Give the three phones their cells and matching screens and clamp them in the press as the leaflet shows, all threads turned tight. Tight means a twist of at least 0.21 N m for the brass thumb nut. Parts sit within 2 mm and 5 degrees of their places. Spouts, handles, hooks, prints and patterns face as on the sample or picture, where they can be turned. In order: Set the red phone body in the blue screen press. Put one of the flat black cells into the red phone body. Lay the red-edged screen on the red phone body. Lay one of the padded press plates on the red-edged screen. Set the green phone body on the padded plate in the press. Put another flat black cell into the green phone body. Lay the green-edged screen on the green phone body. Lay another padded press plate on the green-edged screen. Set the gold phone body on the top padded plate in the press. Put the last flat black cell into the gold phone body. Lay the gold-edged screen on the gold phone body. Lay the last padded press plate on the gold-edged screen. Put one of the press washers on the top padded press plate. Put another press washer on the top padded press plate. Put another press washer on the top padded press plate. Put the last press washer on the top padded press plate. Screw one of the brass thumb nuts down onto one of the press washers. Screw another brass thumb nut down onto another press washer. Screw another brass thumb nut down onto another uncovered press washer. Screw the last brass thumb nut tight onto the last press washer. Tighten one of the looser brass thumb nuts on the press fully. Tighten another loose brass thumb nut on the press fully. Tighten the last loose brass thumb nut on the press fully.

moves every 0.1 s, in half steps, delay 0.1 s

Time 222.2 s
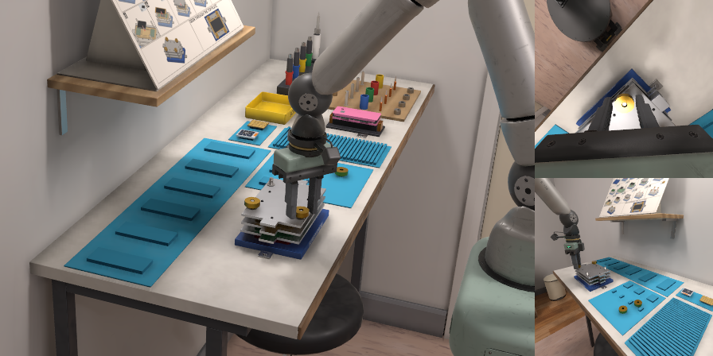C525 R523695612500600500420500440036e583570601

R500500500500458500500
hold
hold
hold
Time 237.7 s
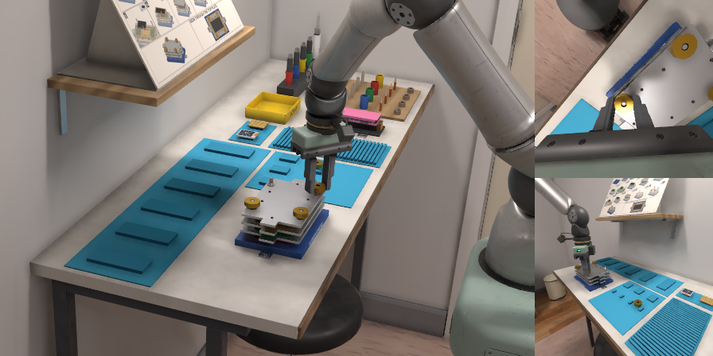C525 R532695638500600500412500452027e557581571

hold
hold
R501500498500474500500
R500500500500428500500
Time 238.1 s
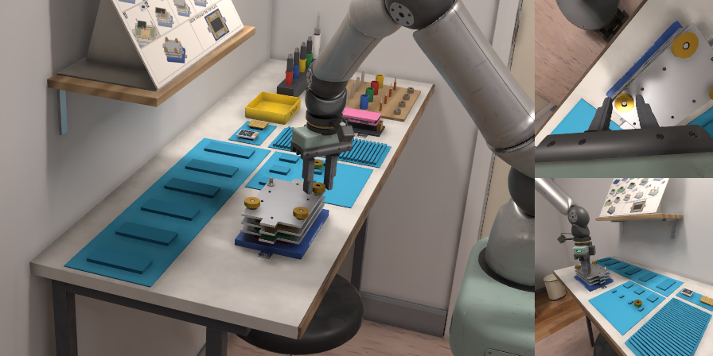C525 R532695638500600500413500450036e556581571

R500498500500398500500
R500500500500388500500
R500500500500388500500
R500500500500388500500
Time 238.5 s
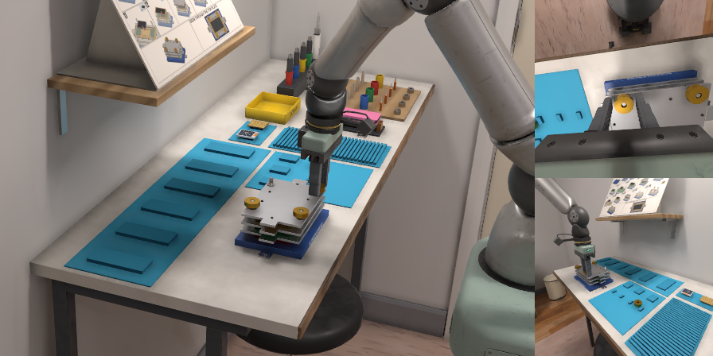C525 R532695638500600500472500404036e562577577

R500498500500388500500
R500500500500388500500
R500500500500388500500
R500500500500388500500
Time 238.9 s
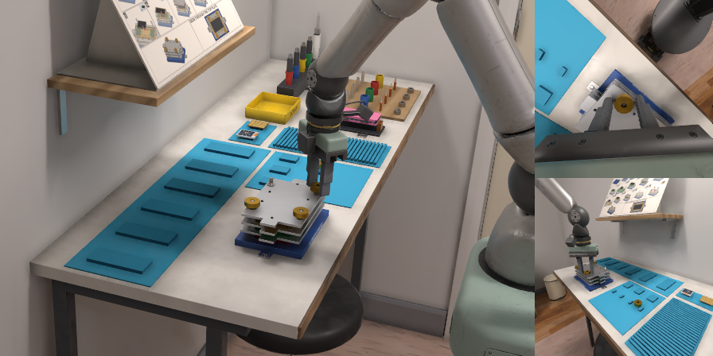C525 R532695638500600500554500416036e568574584

R500498500500388500500
R500500500500388500500
R500500500500388500500
R500500500500388500500
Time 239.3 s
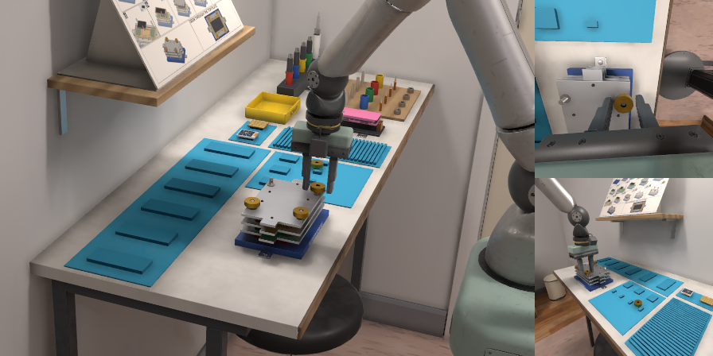C525 R532695638500600500599500487036e573572590

R500500500500388500500
R500500500500388500500
R500500500500388500500
R500500500499390498500
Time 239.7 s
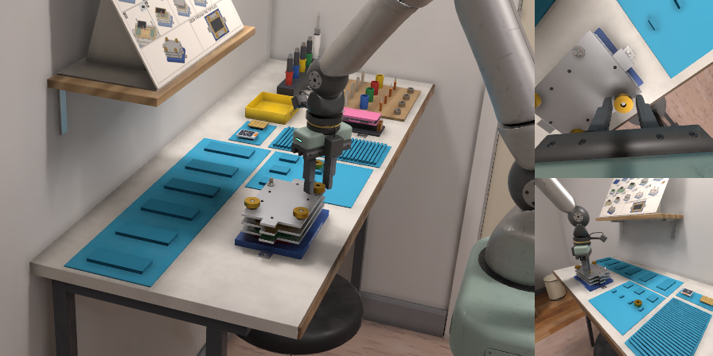C525 R532695638500600500575500566036e577571595

R500500500499390498500
R500500500500388500500
R502498499500388500500
R502500499500388500500
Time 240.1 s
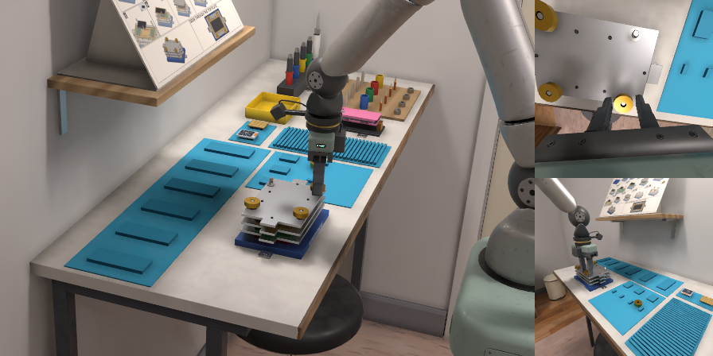C525 R532695638500600500499500600036e580571599

R500500500500388500500
R500500500500388500500
R500500500500388500500
R500500500500388500500
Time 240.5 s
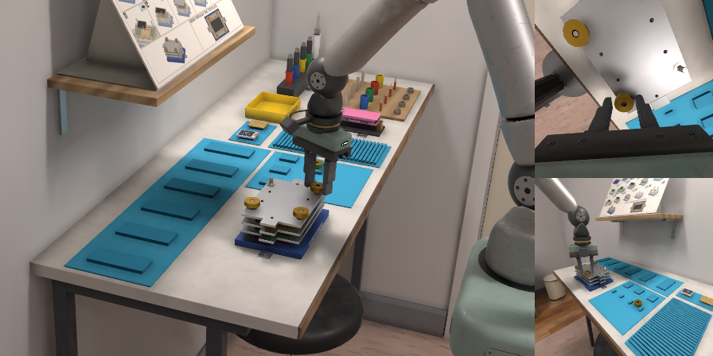C525 R532695638500600500424500564036e584571604

R500500500500388500500
R500500500498388501500
R500500500498388501500
R500500500500388500500e513504519
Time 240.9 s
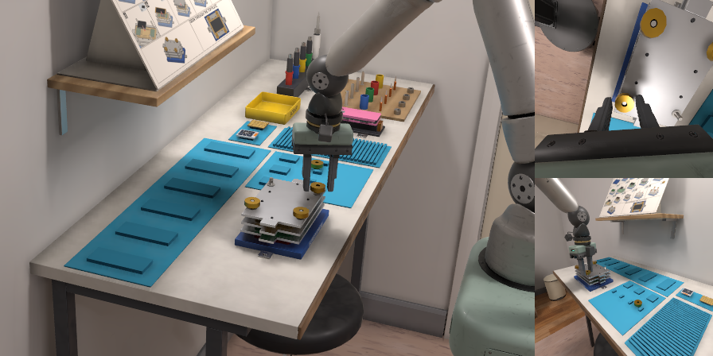C525 R532695638500600500401500484036e588572609

R499500498500388500500
R500500500500390500500
R501500502500414500500e526512535
R500500500500460500500
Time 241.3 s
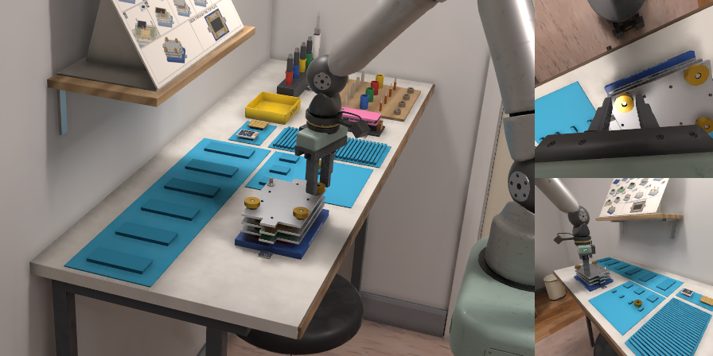C525 R532695638500600500445500416036e592573614

hold
R499500498500500500500
hold
R500500500500500500485
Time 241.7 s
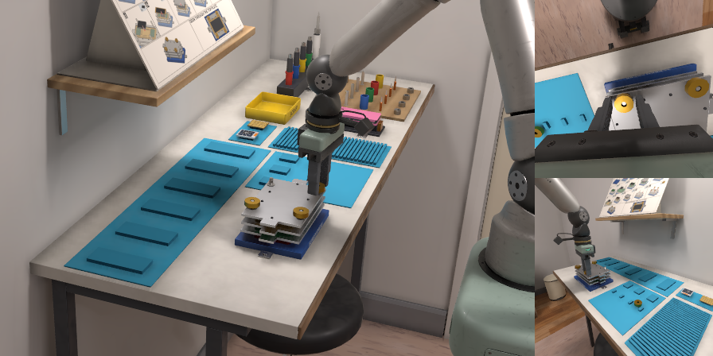C525 R532695638500600500454500411036e594574617

hold
hold
hold
R500500500500526500500e503502505
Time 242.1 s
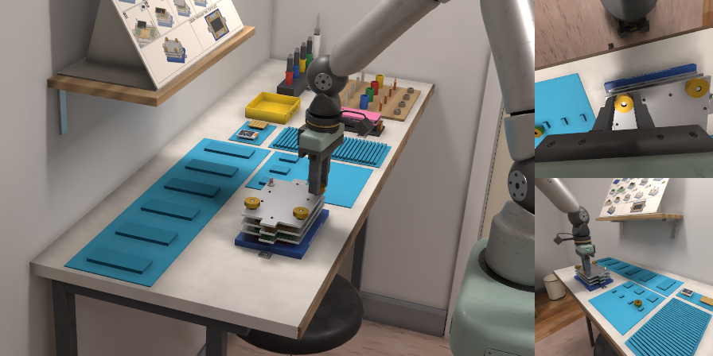C525 R532695638500600500454500411029e594574617

R500500500500572500492
R500500500500602500500
R500500500500610500500
R501500502500612500500
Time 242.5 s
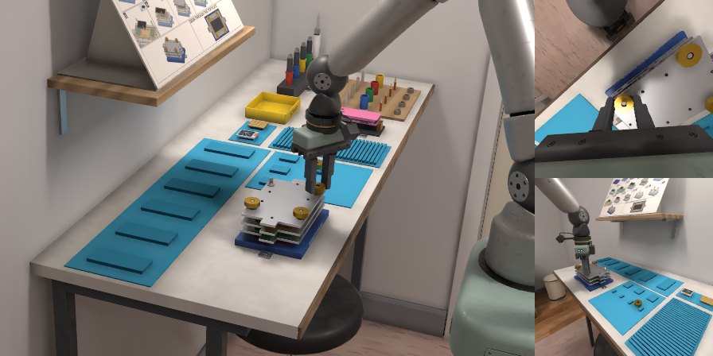C525 R532695638500600500413500450028e593573615

R501500502500614500500
R501500502500614500500
R501500502500612500500
R502500501502612499500
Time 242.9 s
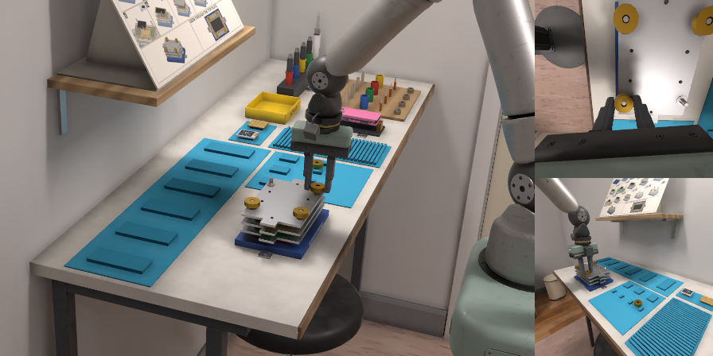C525 R532695638500600499406500534028e588572610

R502500501502612499500
R502500501500612500500
R502500501500612500500
R502500501499612498500
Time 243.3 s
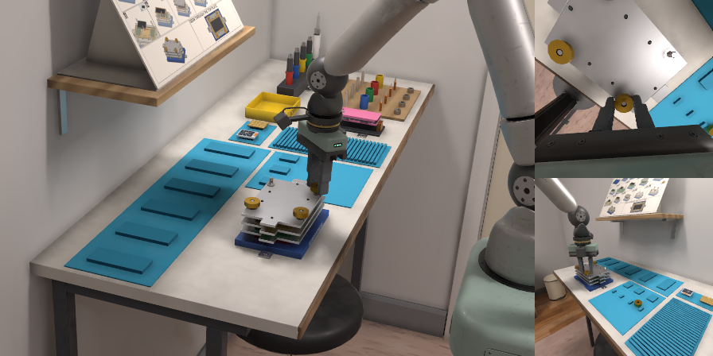C525 R532695638499600500464500593028e585571604

R502500501499612498500
R502500499499614498500
R502502499500614500500
R502502499500612500500
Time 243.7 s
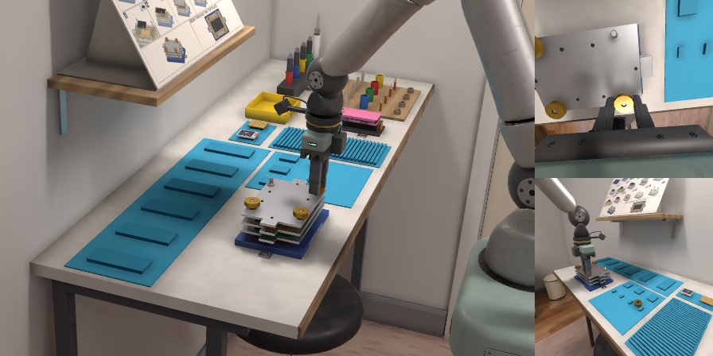C525 R532695638500600500547500588028e581571600

R502502499499612498500
R502502499499612498500
R502502499500612500500
R502502499500612500500
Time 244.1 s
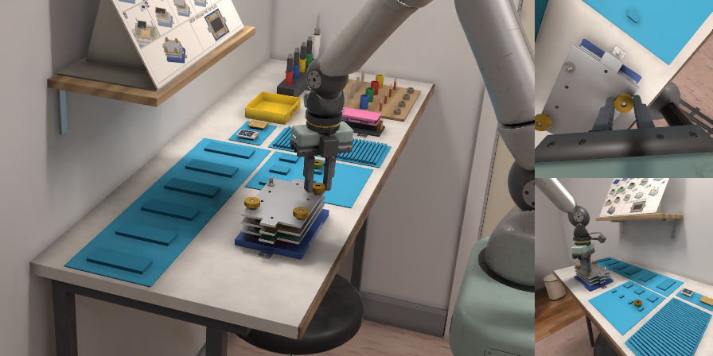C525 R532695638500600500598500522028e577571595

R502502499500612500500
R502502499500612500500
R502502499500612500500
R500502500500612500500
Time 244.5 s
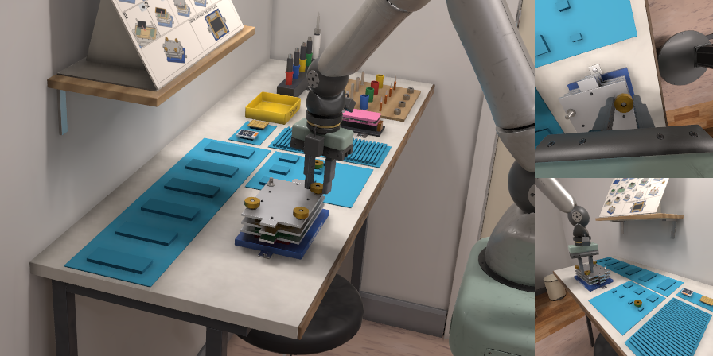C525 R532695638500600500580500440028e573572590

R500502500500612500500
R500502500500612500500
R500502500499612498500
R500502500499612498500
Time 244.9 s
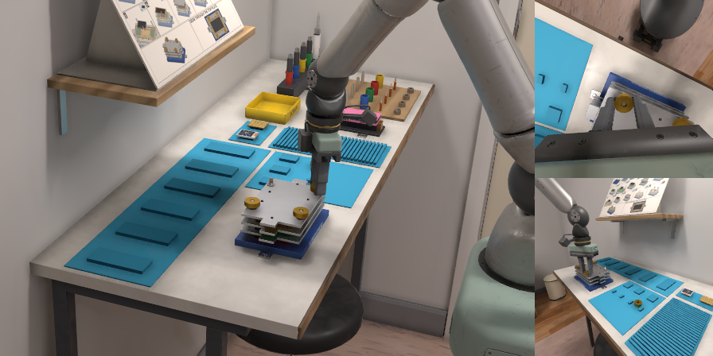C525 R532695638500600500507500400028e568574584

R500502500500612500500
R500502500500612500500
R501502502500612500500e463524462
R501502502500586500500e460528459
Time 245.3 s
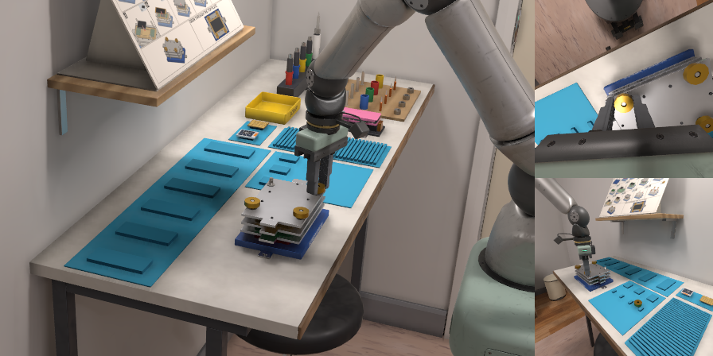C525 R532695638500600500429500430028e562577577

R501500502502540499500
hold
hold
R501500502500500500510
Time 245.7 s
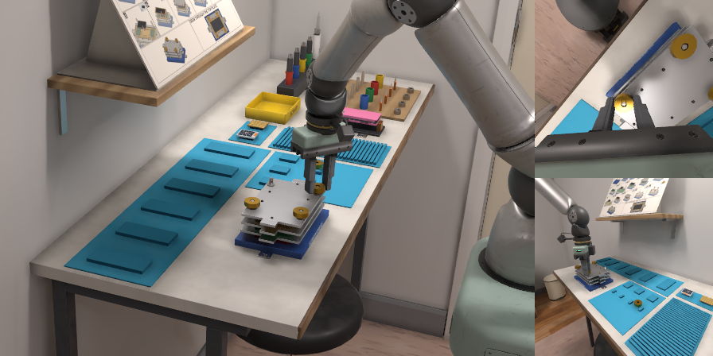C525 R532695638500600500412500453028e557580572

R501500502500500500508
hold
hold
R500502500500492500500e495504495
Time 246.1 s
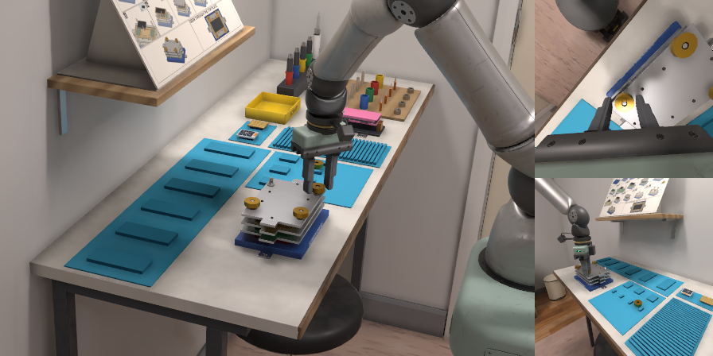C525 R532695638500600500412500453036e557580572

R500502500500452500500e497502497
R499500498500410500500
R502500499500392500500
R502500499500388500500e535476540
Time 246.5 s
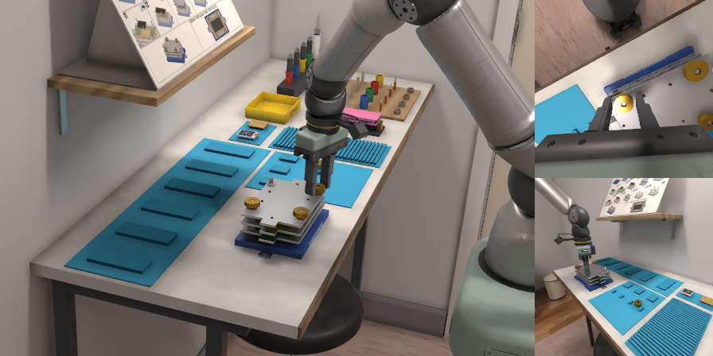C525 R532695638500600500442500418036e558580573

R500500500500386500500
R499498502500388500500
R498498501500390500500
R500500500500388500500
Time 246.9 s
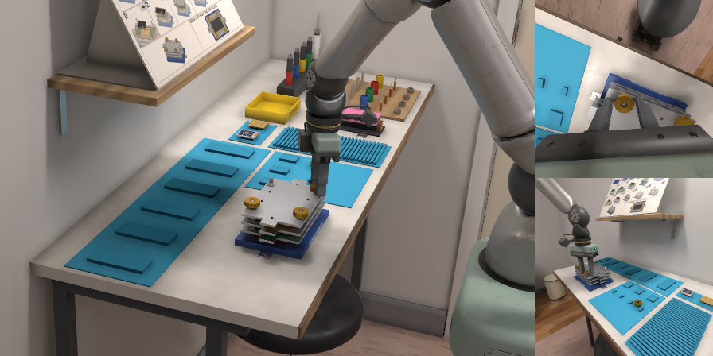C525 R532695638500600500524500403036e565575581

R502500499500388500500
R500500500500388500500
R500500500500388500500
R500500500500388500500
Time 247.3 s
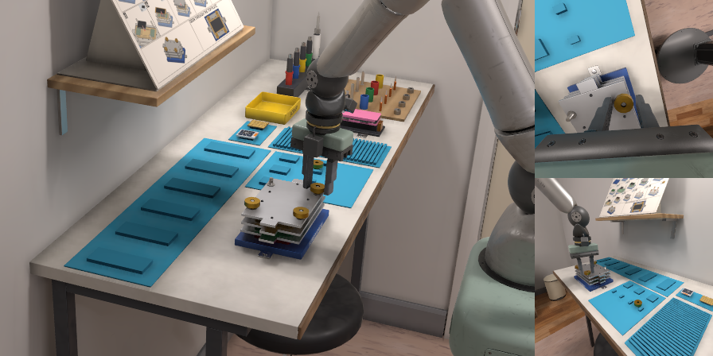C525 R532695638500600500589500455036e570573587

R499500498500388500500
R500500500500388500500
R500500500500390500500
R500500500500390500500
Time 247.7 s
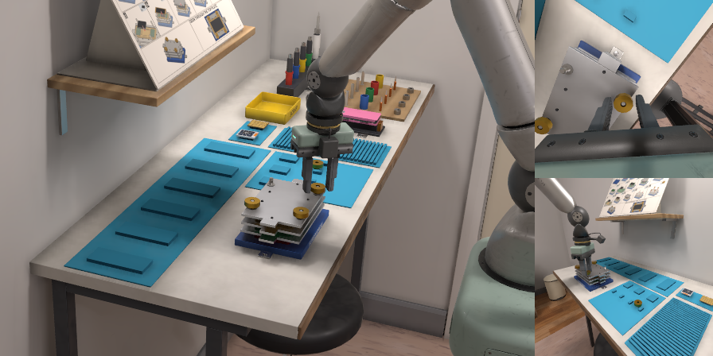C525 R532695638500600500592500538036e575571592

R500500500500388500500
R500500500499388498500
R500500500499388498500
R500500500500388500500
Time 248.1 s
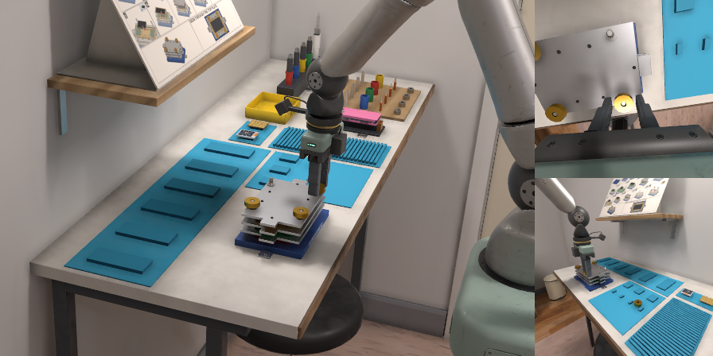C525 R532695638500600500532500595036e579571597

R500500500500388500500
R500500500500388500500
R500500500500388500500
R502500499500388500500
